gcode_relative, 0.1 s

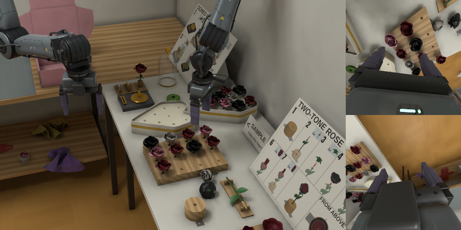R 388 55 261, 0 0 -100, 0 -100 0, 94. L 286 436 160, 6 -1 -100, 87 -48 6, 94. Base. Camera 1568 247 1048, -82 6 -57, 7 100 1

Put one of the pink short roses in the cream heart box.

T2 G91 G1 X-8.0 Y6.5 Z0.1 A0.1 B0.8 C-0.6 S94.0
